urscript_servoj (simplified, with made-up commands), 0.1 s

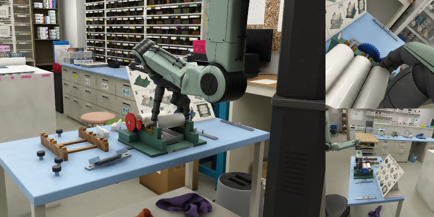R joints 28 -6 112 -38 -103 81, 334 -271 119, 1 1 -100, -48 -88 -1, 115, tips 19 -12 148, 31 122 149, 9 122 150, -14 52 67. Torso joints 834. Base. Camera -135 867 420, 39 -89 -22, -92 -40 2
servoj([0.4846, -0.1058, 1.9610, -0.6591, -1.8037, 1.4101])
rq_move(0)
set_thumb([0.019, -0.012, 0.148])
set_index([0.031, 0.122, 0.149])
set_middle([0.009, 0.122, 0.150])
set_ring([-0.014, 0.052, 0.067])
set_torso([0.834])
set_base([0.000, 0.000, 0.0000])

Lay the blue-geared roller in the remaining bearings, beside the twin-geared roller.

servoj([0.4841, -0.1090, 1.9452, -0.6568, -1.7876, 1.4239])
rq_move(33)
set_thumb([0.020, 0.031, 0.152])
set_index([0.029, 0.098, 0.152])
set_middle([0.008, 0.103, 0.151])
set_base([0.000, 0.000, -0.0002])
